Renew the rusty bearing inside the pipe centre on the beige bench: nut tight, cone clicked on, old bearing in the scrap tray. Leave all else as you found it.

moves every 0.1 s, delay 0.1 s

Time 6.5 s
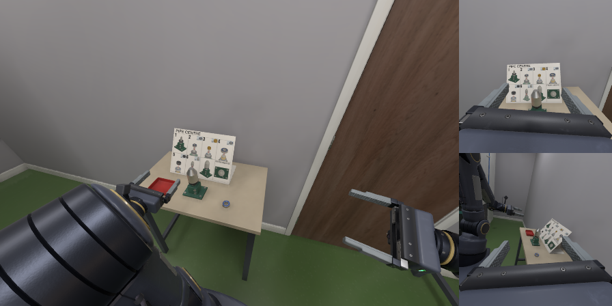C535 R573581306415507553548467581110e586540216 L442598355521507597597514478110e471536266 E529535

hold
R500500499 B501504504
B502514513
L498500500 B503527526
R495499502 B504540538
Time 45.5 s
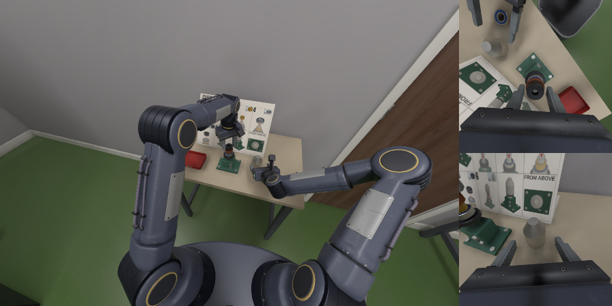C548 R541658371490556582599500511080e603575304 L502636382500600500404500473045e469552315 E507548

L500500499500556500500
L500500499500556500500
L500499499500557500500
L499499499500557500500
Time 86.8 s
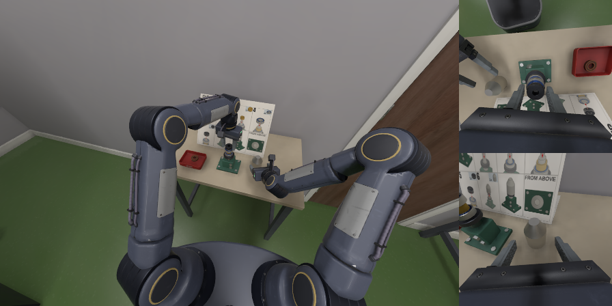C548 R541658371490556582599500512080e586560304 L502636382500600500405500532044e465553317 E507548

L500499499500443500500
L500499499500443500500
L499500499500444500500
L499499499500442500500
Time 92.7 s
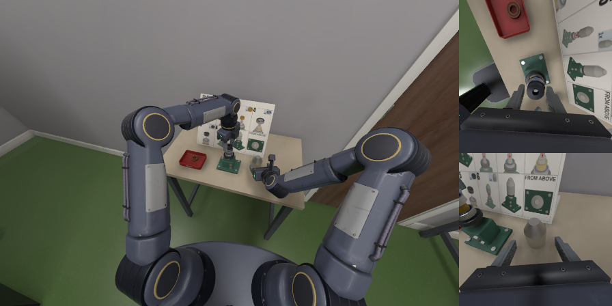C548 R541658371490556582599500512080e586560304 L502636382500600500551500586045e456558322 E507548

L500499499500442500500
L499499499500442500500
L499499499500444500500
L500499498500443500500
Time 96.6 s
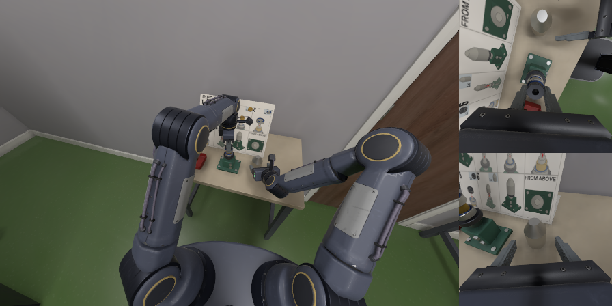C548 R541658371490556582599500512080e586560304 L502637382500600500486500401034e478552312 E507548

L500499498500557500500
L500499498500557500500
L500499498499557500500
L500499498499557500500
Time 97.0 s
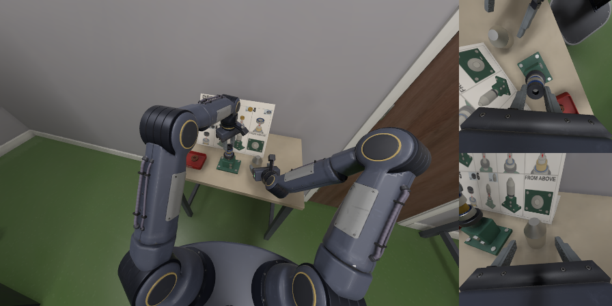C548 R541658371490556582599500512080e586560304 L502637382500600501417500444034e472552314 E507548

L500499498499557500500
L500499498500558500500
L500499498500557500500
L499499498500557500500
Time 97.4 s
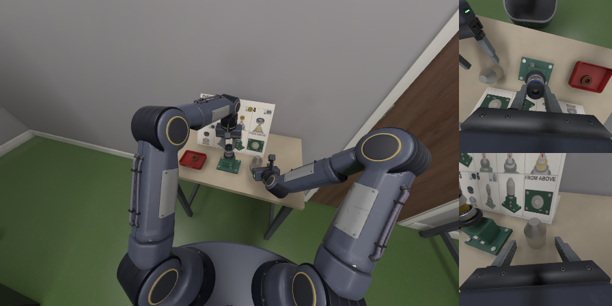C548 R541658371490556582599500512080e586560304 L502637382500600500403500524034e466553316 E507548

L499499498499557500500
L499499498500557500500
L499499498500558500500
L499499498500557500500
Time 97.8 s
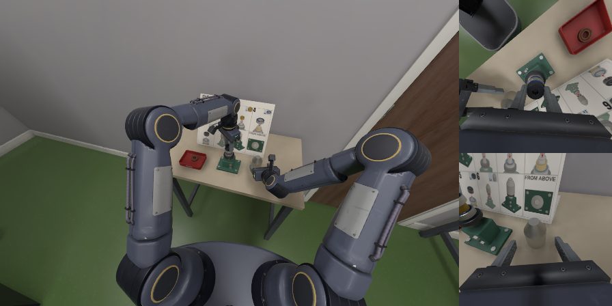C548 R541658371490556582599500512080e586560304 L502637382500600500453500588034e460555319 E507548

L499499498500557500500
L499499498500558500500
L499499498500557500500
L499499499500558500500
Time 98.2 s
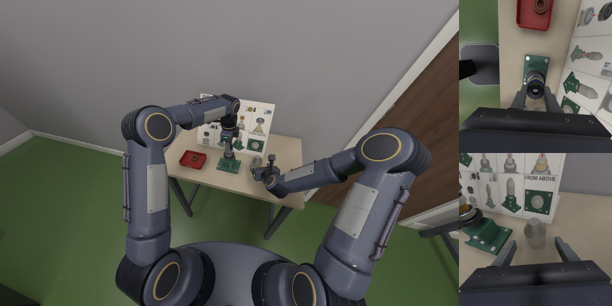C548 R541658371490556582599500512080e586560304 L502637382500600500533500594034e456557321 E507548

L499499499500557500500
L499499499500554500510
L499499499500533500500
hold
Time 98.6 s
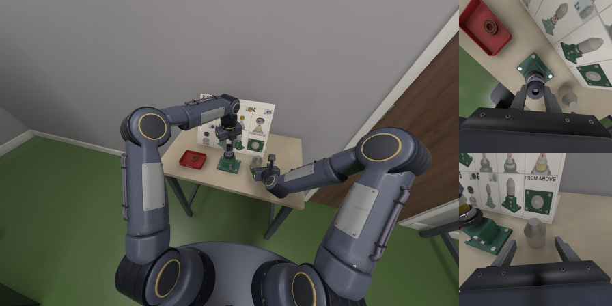C548 R541658371490556582599500512080e586560304 L502637382500600500592500539034e452560324 E507548

L500499499500502500500
L500500499500496500500
L500500498500477500500
L500499498500456500500
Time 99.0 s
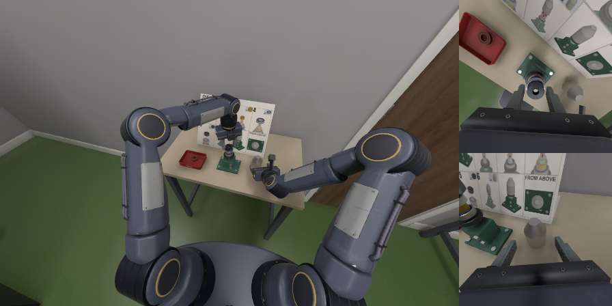C548 R541658371490556582599500512080e586560304 L502637382500600500595500531044e452561324 E507548

L500499499500444500500
L500499500500442500500
L500499499500443500500
L500499499500442500500
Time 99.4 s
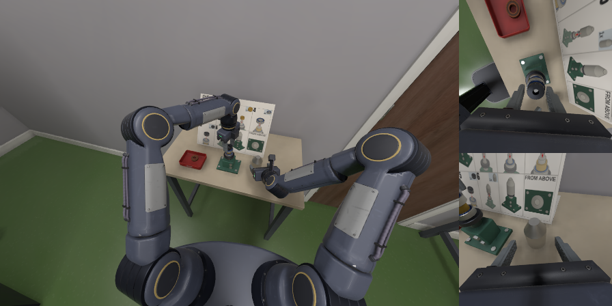C548 R541658371490556582599500512080e586560304 L502637382500600500551500586044e455558322 E507548

L500499499500443500500
L499499499500444501500
L499499499500443500500
L500500499500442500500
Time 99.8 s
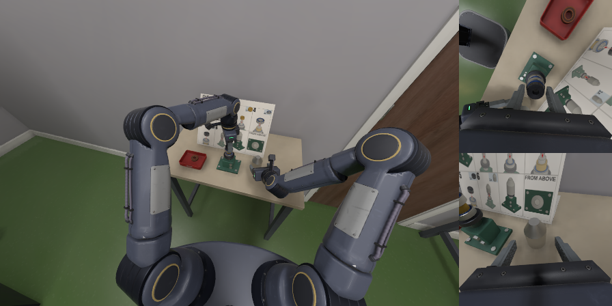C548 R541658371490556582599500512080e586560304 L502637382500600500471500596044e460555319 E507548

L500499499500443500500
L500499499500442500500
L500499499500444500500
L499500498500443500500
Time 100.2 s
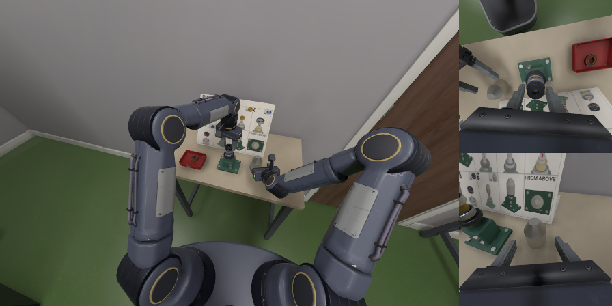C548 R541658371490556582599500512080e586560304 L502637382500600500409500542044e465554317 E507548

L500500499500443500500
L500499499500443500500
L500499499500443500500
L499499499500443500500
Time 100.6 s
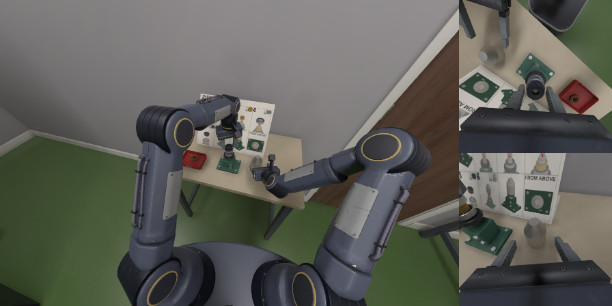C548 R541658371490556582599500512080e586560304 L502637382500600500408500460044e470553315 E507548

L499499499500444500500
L499499499500442500500
L500500499500442500500
L500500499501443500500
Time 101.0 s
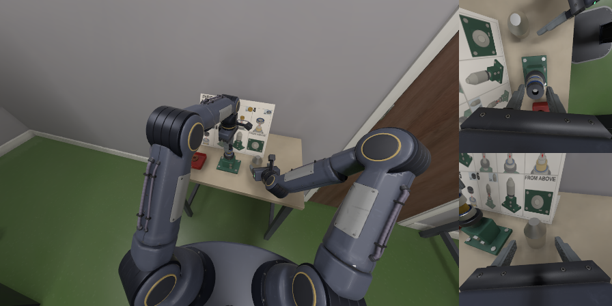C548 R541658371490556582599500512080e586560304 L502637382500600499468499405044e476552312 E507548

L499499499501443500500
L499499499500443500500
L500499499500444500500
L500499499500448500500
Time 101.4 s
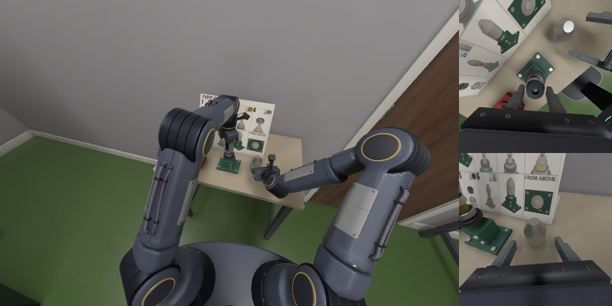C548 R541658371490556582599500512080e586560304 L502637382500600500549500413044e483553310 E507548

L499499499500465500500
L499500499
hold
L499499499500500500479
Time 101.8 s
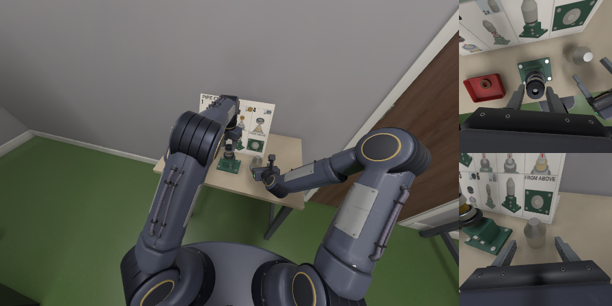C548 R541658371490556582599500512080e586560304 L502637382500600500585500448044e487554309 E507548

hold
hold
hold
hold
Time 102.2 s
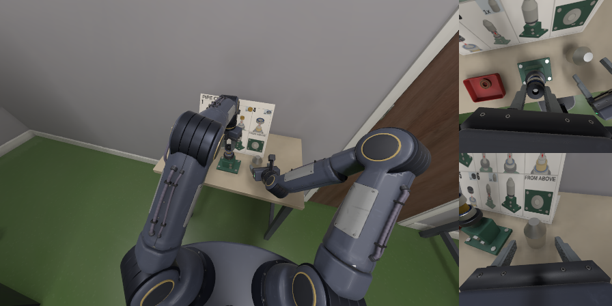C548 R541658371490556582599500512080e586560304 L502637382500600500585500448035e487554309 E507548

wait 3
L500500499500524500500
L500500499500547500500
L500500499500557500500
L500500499500557500500
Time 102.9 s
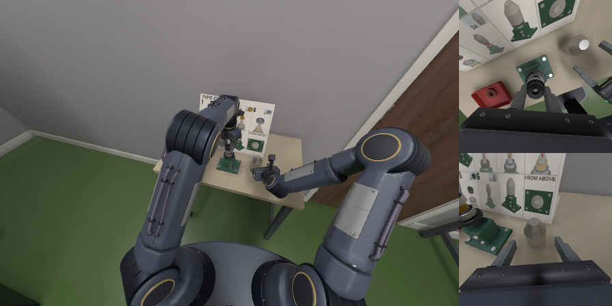C548 R541658371490556582599500512080e586560304 L502637382500600500564500423034e484553310 E507548

L500500499500557500500
L500500499500557500500
L500500499500557500500
L500500498500556499500
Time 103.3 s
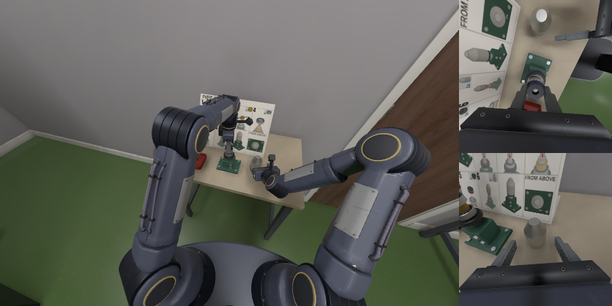C548 R541658371490556582599500512080e586560304 L502637382499600500485500401034e478552312 E507548

L500500498500557499500
L500500498500557500500
L500500498500557500500
L500500498500557500500
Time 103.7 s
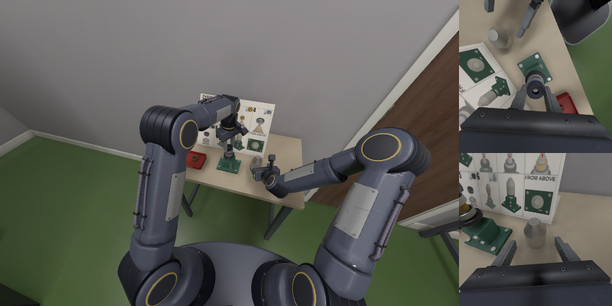C548 R541658371490556582599500512080e586560304 L502637382500600500411500454034e470553315 E507548

L500500498499556500500
L500500498499558500500
L500500498499558500500
L499500498500557500500
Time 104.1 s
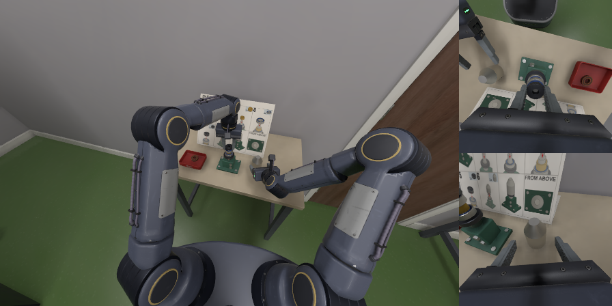C548 R541658371490556582599500512080e586560304 L502637382500600500403500525034e466553317 E507548

L499500498500558500500
L499500498499556500500
L499500498499556500500
L499500498500558500500
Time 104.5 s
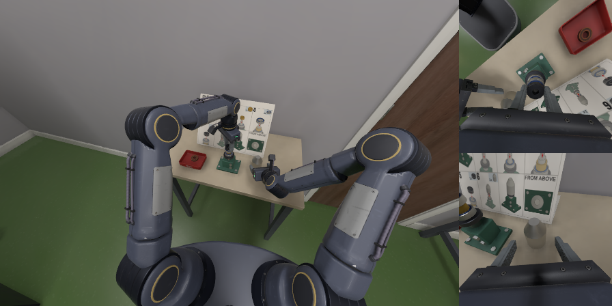C548 R541658371490556582599500512080e586560304 L502637382500600500452500588034e460555319 E507548

L499500498500557500500
L499500498500557500500
L499500498500557500500
L499500499500557500500
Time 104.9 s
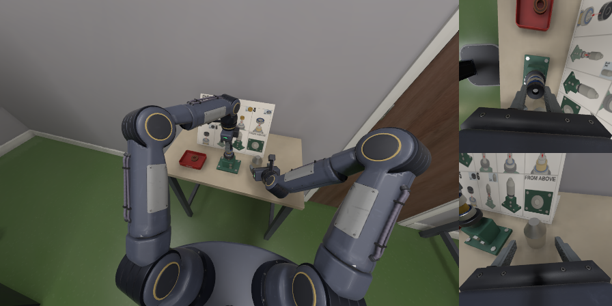C548 R541658371490556582599500512080e586560304 L502637382500600500534500594034e456557321 E507548

L499500499500556500500
L499500499500554500510
L499500499500535500500
L499500499500514500500
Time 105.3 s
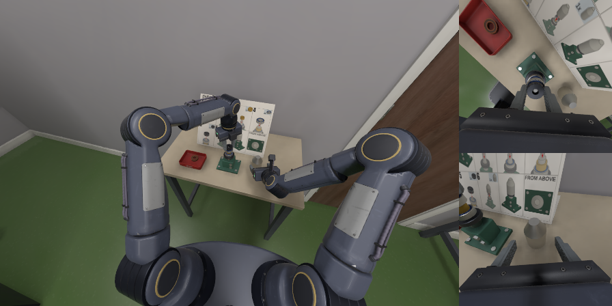C548 R541658371490556582599500512080e586560304 L502637382500600500591500541034e452560324 E507548

hold
L501499499500496500500
L501499499500477500500
L500499499500456500500
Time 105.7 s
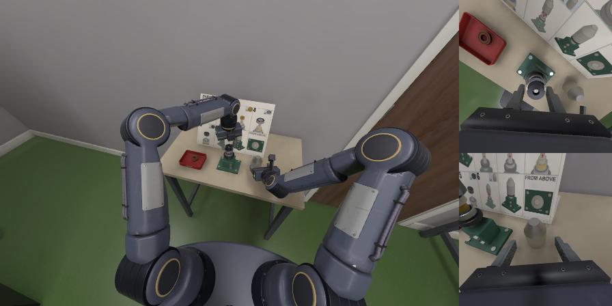C548 R541658371490556582599500512080e586560304 L502637382500600500595500531044e452561324 E507548

L499499499500445500500
L500499499500442500500
L500499499500443500500
L500499499500443500500
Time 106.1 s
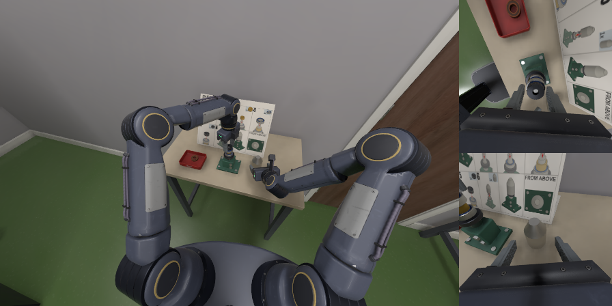C548 R541658371490556582599500512080e586560304 L502637382500600500551500586044e455558322 E507548

L500499499500444500500
L500499499500444500500
L499499499500443500500
L499499498500442500500
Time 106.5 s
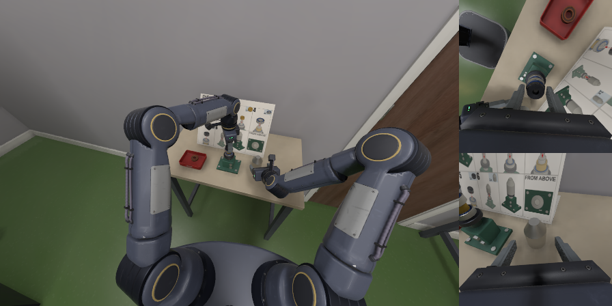C548 R541658371490556582599500512080e586560304 L502637382500600500471500596044e460556320 E507548

L500499499500443500500
L500499499500443500500
L500500499500442500500
L500500499500443500500
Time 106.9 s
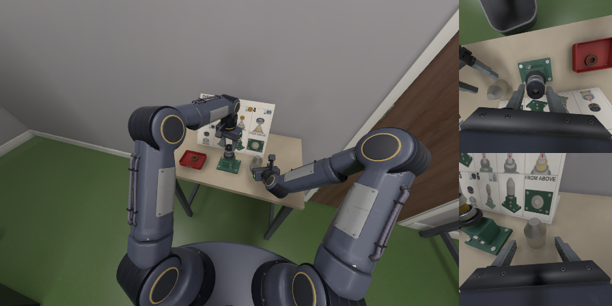C548 R541658371490556582599500512080e586560304 L502637382500600500409500542044e465554317 E507548

L500499499500443500500
L499499499500443500500
L499499499500443500500
L500499499500443500500
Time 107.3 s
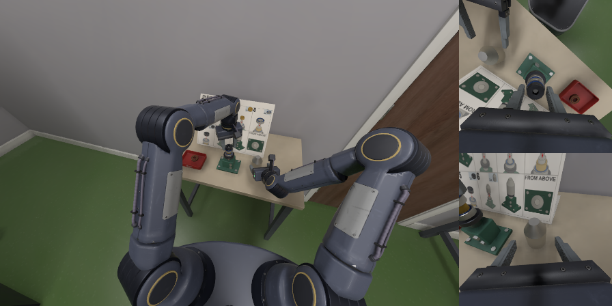C548 R541658371490556582599500512080e586560304 L502637382500600500408500460044e470553315 E507548

L500499499500443500500
L499500499500442500500
L499500499500443500500
L500499499500443500500
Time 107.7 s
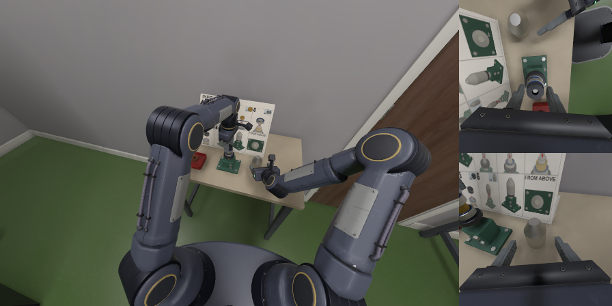C548 R541658371490556582599500512080e586560304 L502637382500600500468500405044e476552312 E507548

L500499499500443500500
L499499499500444500500
L499500499500444500500
L500499499501447500500
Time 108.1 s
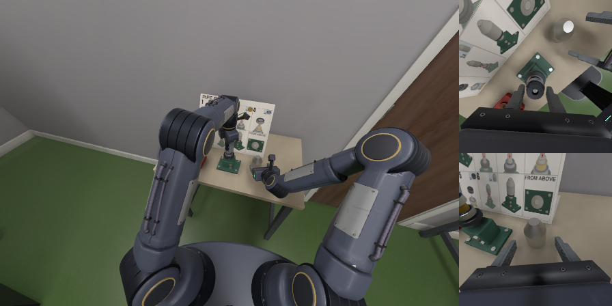C548 R541658371490556582599500512080e586560304 L502637382500600499549499413044e483553310 E507548

L500499499500466501500
L499499499500488500500
L499500499500498500500
L499500499500500500479
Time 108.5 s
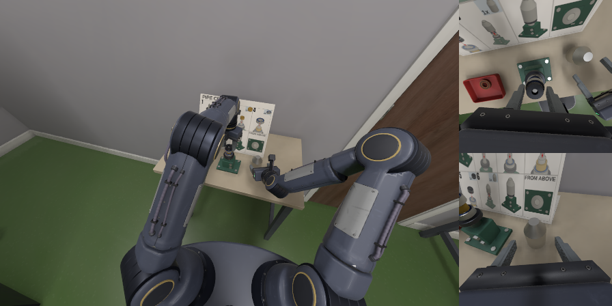C548 R541658371490556582599500512080e586560304 L502637382500600500585500448044e487554309 E507548

hold
L499499499
hold
hold
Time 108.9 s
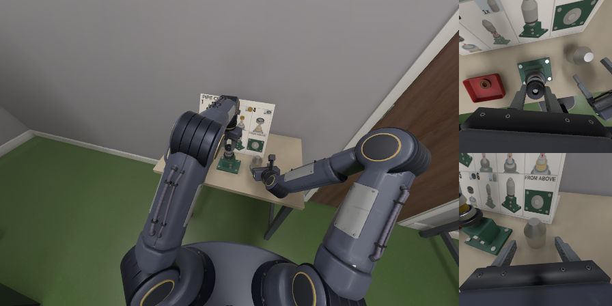C548 R541658371490556582599500512080e586560304 L502637382500600500585500448035e487554309 E507548

hold
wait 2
L500499498500522500500
L500499498500543500500
L499499498500553500500
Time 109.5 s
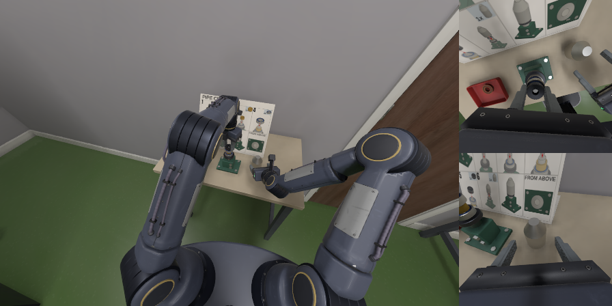C548 R541658371490556582599500512080e586560304 L502637382500600500573500431035e486554309 E507548

L499499498500553500500
L499499499500554500500
L499499499500553500500
L500499499500554500500
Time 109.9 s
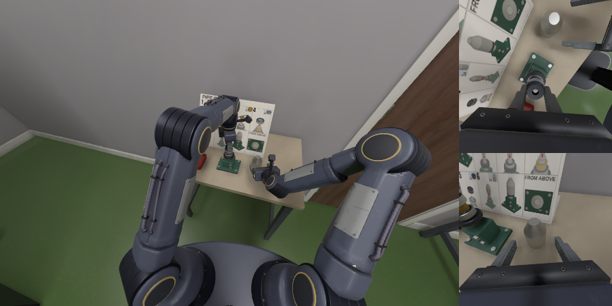C548 R541658371490556582599500512080e586560304 L502637382500600500505500400035e480553311 E507548

L500499499500553500500
L500499499500552500500
L499499499500553500500
L499499499500553500500
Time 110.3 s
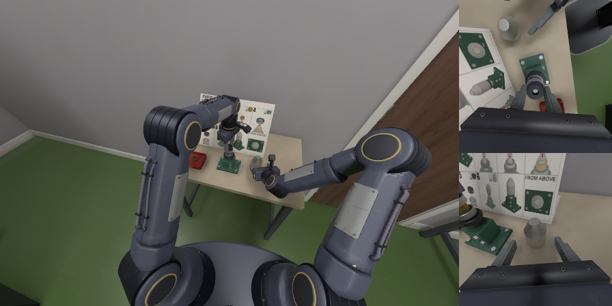C548 R541658371490556582599500512080e586560304 L502637382500600500434500425035e474552313 E507548

L499499499500553500500
L500499499500552500500
L500499499500552500500
L500499499500554500500
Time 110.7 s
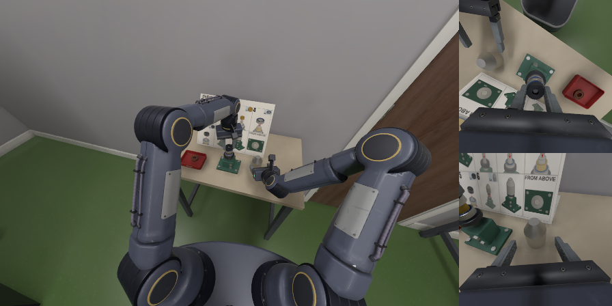C548 R541658371490556582599500512080e586560304 L502637382500600500400500494035e468553315 E507548

L500499499500552500500
L500499499500553500500
L500499499500553500500
L500499498500553500500
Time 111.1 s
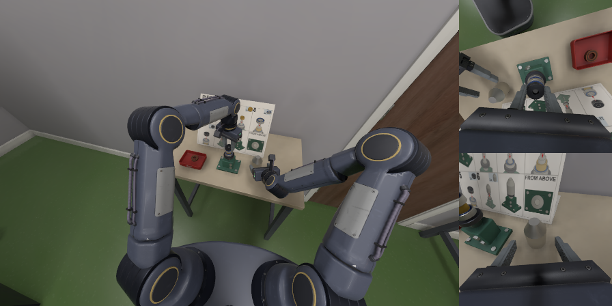C548 R541658371490556582599500512080e586560304 L502637382500600500424500565035e463554318 E507548

L500499498500554500500
L500499498500553500500
L500499498500551500500
L500499499500547500500
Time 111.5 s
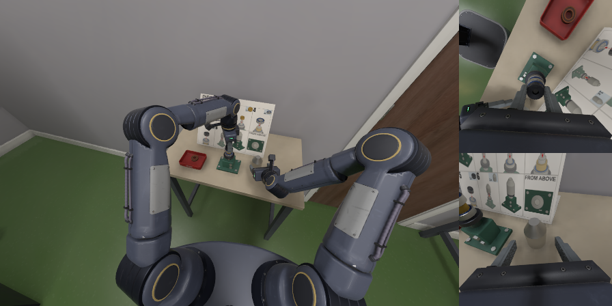C548 R541658371490556582599500512080e586560304 L502637382500600500490500600035e459556320 E507548

L500499499500541500500
L500499498500538500500
L500499498500535500500
L500499498500523500500
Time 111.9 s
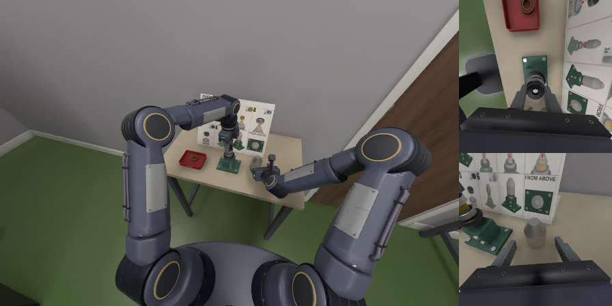C548 R541658371490556582599500512080e586560304 L502637382500600500548500588035e455558322 E507548

L500499498500510500500
hold
hold
L500499498500513500500
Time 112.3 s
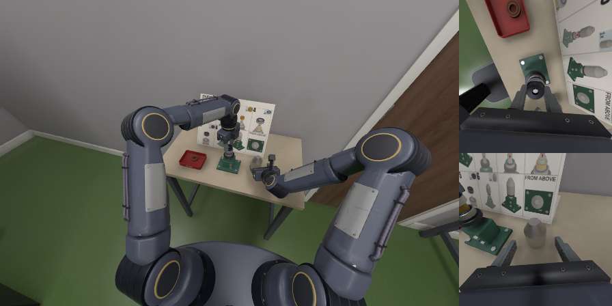C548 R541658371490556582599500512080e586560304 L502637382500600500559500580035e454559322 E507548

L500499498500526500500
L499499499500531500500
L499499499500529500500
L499499499500519500500
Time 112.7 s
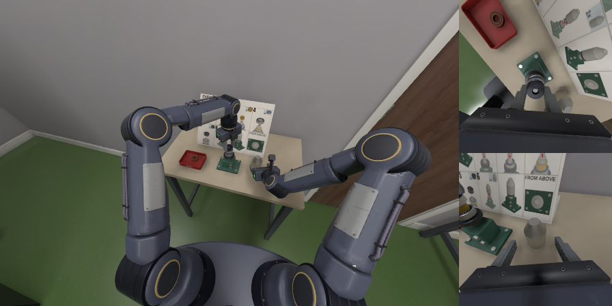C548 R541658371490556582599500512080e586560304 L502637382501600500583500556034e453560323 E507548

hold
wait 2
L499499499500502500526
hold
hold
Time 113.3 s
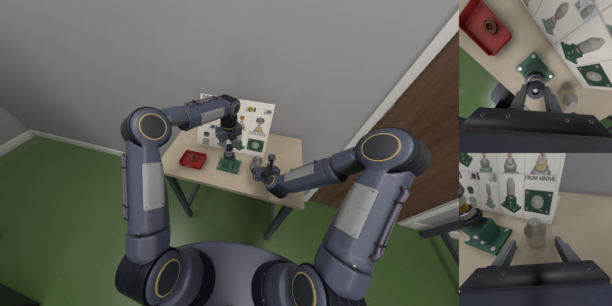C548 R541658371490556582599500512080e586560304 L502637382500600500588500547034e452560324 E507548

hold
hold
hold
R499502504 L500494499
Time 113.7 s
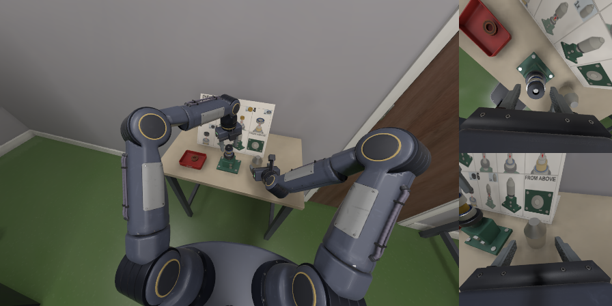C548 R541658371490556582599500512080e586560304 L502637382500600500589500546060e452560324 E507548

R498507511 L500485499
R498512518 L498478501504500500500
R497515522 L494476504509500498500
R497515522 L487478507514500497500
